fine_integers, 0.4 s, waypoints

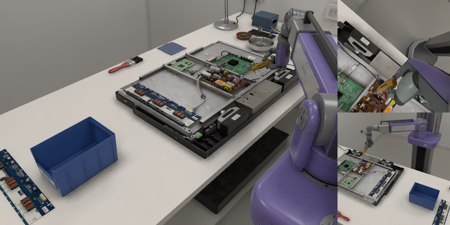R 478 -470 993, 77 -1 -63, -63 1 -77, 3, tips 15 29 121, 16 61 122, 7 33 70, -8 29 64, -18 31 57. Camera -45 626 1596, 57 -56 -59, -71 -70 -2
47813,-47014,99306,-16879,17036,-8056,302,1492,2900,12142,1585,6132,12207,690,3272,6995,-797,2856,6370,-1756,3066,5652

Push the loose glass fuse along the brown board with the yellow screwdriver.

48826,-47411,100552,-17599,17721,-7372,0,1848,6096,10646,2185,2833,10807,682,3274,7050,-769,2893,6377,-1688,3067,5670
